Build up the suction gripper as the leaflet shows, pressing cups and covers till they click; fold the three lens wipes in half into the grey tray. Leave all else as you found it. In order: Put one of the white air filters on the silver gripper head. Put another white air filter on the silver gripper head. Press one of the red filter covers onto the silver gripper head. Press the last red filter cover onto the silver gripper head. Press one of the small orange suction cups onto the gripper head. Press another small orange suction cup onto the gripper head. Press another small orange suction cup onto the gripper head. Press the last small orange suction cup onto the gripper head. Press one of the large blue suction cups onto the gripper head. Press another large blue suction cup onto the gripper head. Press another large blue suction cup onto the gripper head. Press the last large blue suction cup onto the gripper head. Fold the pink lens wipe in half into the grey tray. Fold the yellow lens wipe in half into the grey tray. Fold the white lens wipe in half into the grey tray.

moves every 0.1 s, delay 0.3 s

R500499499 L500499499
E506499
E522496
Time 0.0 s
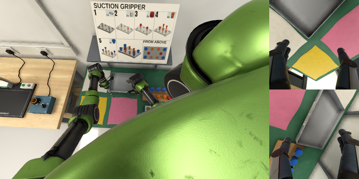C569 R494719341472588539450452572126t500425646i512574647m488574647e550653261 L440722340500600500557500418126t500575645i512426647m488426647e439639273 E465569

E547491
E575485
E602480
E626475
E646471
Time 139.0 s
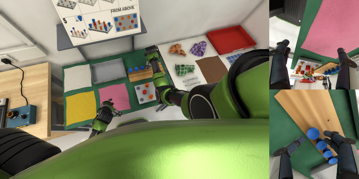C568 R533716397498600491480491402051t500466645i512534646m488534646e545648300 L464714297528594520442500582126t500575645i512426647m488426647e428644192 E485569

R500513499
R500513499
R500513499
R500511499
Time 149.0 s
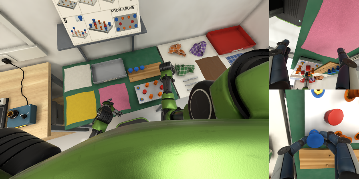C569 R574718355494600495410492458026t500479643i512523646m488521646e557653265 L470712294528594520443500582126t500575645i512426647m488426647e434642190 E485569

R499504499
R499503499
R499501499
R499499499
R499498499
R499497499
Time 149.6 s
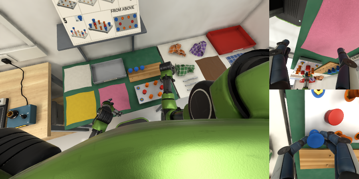C569 R573718355494600495410492458026t500479643i512523646m488522646e557653264 L470712294528594520443500582126t500575645i512426647m488426647e434642189 E485569

hold
hold
hold
Rt500514495i500487496m500487496
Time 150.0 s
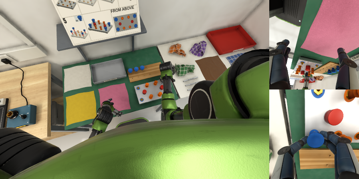C568 R567720358494600494410492457026t500479643i512523646m488522646e551656268 L463714297528594520442500582126t500575645i512426647m488426647e428644192 E485569

Rt500501500i500499500m500499500
Rt500499500i500501500m500501500
Rt500498500i500503500m500503500 L500500499
Rt500498500i500504500m500504500
R500499499t500492500i500508500m500510500
Rt500489501i500508500m500510500
Rt500491501m500507500
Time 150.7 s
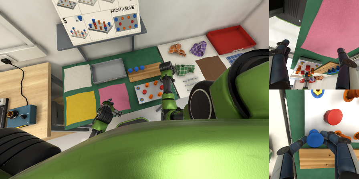C568 R567719358494600495410492457032t500476644i512525647m488524647e551656268 L463714297528594520442500582126t500575645i512426647m488426647e428644192 E485569

Rt500496501
Ri500501500
hold
hold
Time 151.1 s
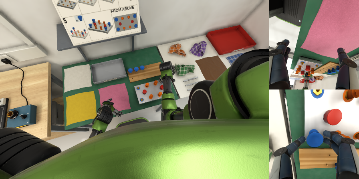C568 R567719358494600494410492457050t500466645i512533647m488533647e551656268 L464714297528594520442500582126t500575645i512426647m488426647e428644193 E485569

R500497499
R500493499
R500487499
R499481500
R495479503500497500500
R489478508500494500500
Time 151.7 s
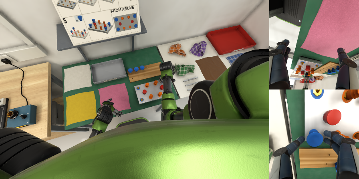C568 R567718358494600494410492457051t500465645i512534647m488534647e551656268 L464714297528594520442500582126t500575645i512426647m488426647e428644193 E485569

R482481513500490500500
R477484517500487500500
R473490519500485501500
R471495520500483501500
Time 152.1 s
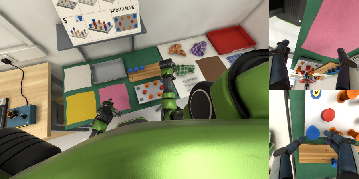C568 R565711360494600494412492454051t500465645i512534647m488534647e551656268 L464714297528594520442500582126t500575645i512426647m488426647e428644193 E485569

R471498520500482501500
R471499520500482501500
R471499520501482501500
R471499520501483501500
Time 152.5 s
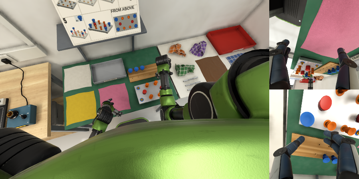C568 R556708366495600493421491439051t500465645i512534647m488534647e550655273 L464714297528594520442500582126t500575645i512426647m488426647e428644193 E485569

R471499520501483501500
R471499520501482501500
R471500520501482501500
R471499521501482501500
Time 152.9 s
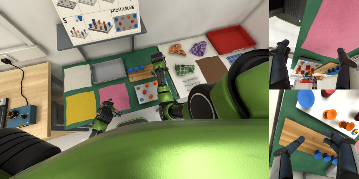C568 R546708373496600492435491424051t500465645i512534647m488534647e549655278 L464714297528594520442500582126t500575645i512426647m488426647e428644193 E485569

R471499521500483501500
R471499520500483501500
R472500520500483500500
R472501520501483500500
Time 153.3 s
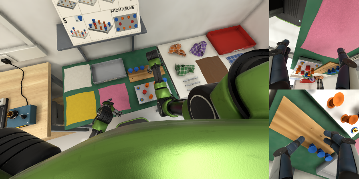C568 R536708381497600492453491412051t500465645i512534647m488534647e547653284 L464714297528594520442500582126t500575645i512426647m488426647e428644192 E485569

R473505519501485501500
R474509518501488501500
R479514514500492501500
R484516511
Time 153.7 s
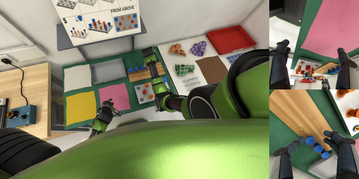C568 R528709387498600491469491405051t500465645i512534647m488534647e544651291 L464714297528594520442500582126t500575645i512426647m488426647e428644192 E485569

R490514507
R494510503
R497505501501500500500
hold
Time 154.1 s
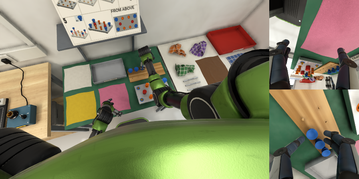C568 R520713392499600491480491403051t500465645i512534647m488534647e541649297 L464714297528594520442500582126t500575645i512426647m488426647e428644192 E485569

hold
hold
R501502501
R501505502
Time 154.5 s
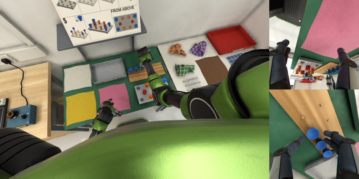C568 R519715393499600491480491402051t500465645i512534647m488534647e541648299 L464714297528594520442500582126t500575645i512426647m488426647e428644192 E485569

R501508502
R500510501
R500512500
R500513500
R501513499
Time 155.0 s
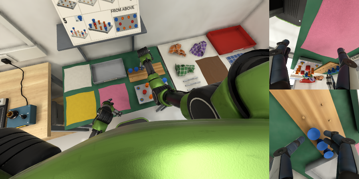C568 R519717394499600491480491402051t500465645i512534647m488534647e540648299 L464714297528594520442500582126t500575645i512426647m488426647e428644192 E485569

R501513499
R501511499
R500509499
R500505500
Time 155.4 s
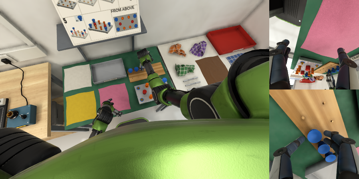C568 R519721394499600491480491402051t500465645i512534647m488534647e540647301 L464714297528594520442500582126t500575645i512426647m488426647e428644192 E485569

R500503499
hold
hold
hold
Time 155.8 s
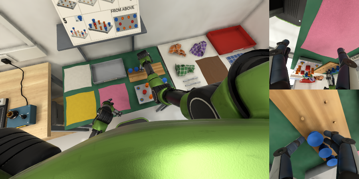C568 R519725394499600491480491402051t500465645i512534647m488534647e540647301 L464714297528594520442500582126t500575645i512426647m488426647e428644192 E485569

Rt500505500i500495500m500494500
hold
Rt500505500i500495500
Rt500505500i500495500m500494500
Rt500505500i500495500m500494500
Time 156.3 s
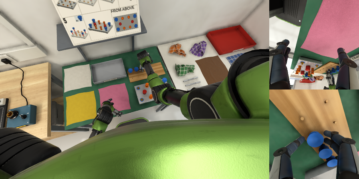C568 R519725394499600491480491402050t500466645i512533647m488533647e540647301 L464714297528594520442500582126t500575645i512426647m488426647e428644192 E485569

Rt500505500i500495500m500494500
Rt500505500i500495500m500494500
Rt500505500i500495500m500494500
Rt500505499i500496499m500495499
